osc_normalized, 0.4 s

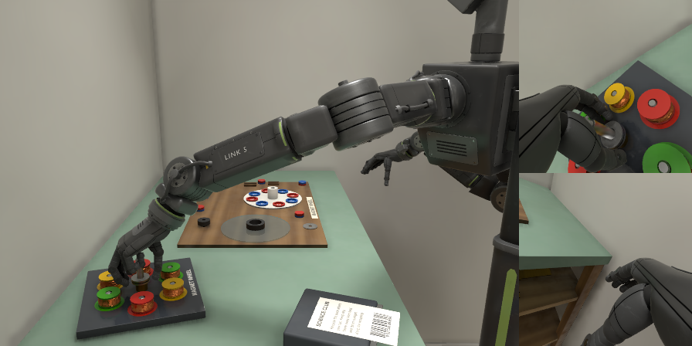R 430 -146 13, 20 29 -93, 98 -5 20, 81, tips 13 -10 103, 18 89 104, 3 90 105, -11 90 102, -24 88 86. L 263 771 42, 1 -1 -100, -40 -92 1, 39, tips 13 -13 105, 20 -65 105, 5 -65 105, -8 -35 49, -19 -35 45. Base. Camera -411 1044 430, 75 -61 -27, -63 -77 -1

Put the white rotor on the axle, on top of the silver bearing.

[0.000, 0.000, 0.000, 0.000, 0.000, 0.000, -1.00, 0.000, 0.000, 0.000, 0.000, 0.000, 0.000, 0.000, 0.000, 0.000, 0.000, 0.000, 0.000, 0.000, 0.000, 0.000, 0.001, -0.007, 0.188, -0.001, 0.001, -0.006, 0.01, 0.000, 0.000, 0.000, 0.000, 0.000, 0.000, 0.000, 0.000, 0.000, 0.000, 0.005, 0.023, 0.001, 0.004, 0.014, 0.000, 0.000, 0.000]
